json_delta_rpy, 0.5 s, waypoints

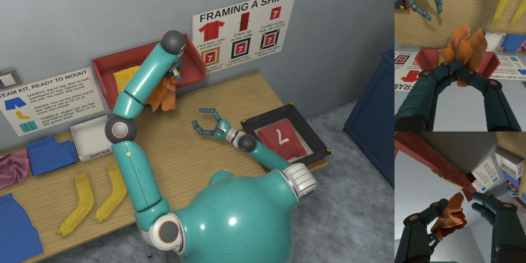R 487 -98 288, 82 57 10, -33 60 -73, 44, tips 0 -31 146, 12 30 146, -12 30 147. L 511 26 579, 42 0 -91, -1 100 0, 0, tips 0 4 142, 12 -6 144, -12 -6 144. Base. Camera -374 307 1491, 53 -25 -81, -41 -91 1

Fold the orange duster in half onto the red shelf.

{"right": {"position": {"x": 11.6, "y": 37.6, "z": 18.0}, "rotation": {"roll": 7.4, "pitch": -12.0, "yaw": -6.1}, "grip": 0.36, "thumb": {"thumb_x": 0.0, "thumb_y": -0.2, "thumb_z": 0.0}, "index": {"index_x": 0.0, "index_y": 0.2, "index_z": 0.0}, "middle": {"middle_x": 0.0, "middle_y": 0.2, "middle_z": 0.0}}, "left": {"position": {"x": 0.6, "y": 0.1, "z": 11.6}, "rotation": {"roll": 0.0, "pitch": 0.0, "yaw": 0.1}, "thumb": {"thumb_x": 0.0, "thumb_y": -16.5, "thumb_z": -9.9}, "index": {"index_x": 0.0, "index_y": 14.4, "index_z": -6.9}, "middle": {"middle_x": 0.0, "middle_y": 13.7, "middle_z": -6.8}}, "base": {"forward": 0.0, "left": 0.1, "turn_left": 0.0}}
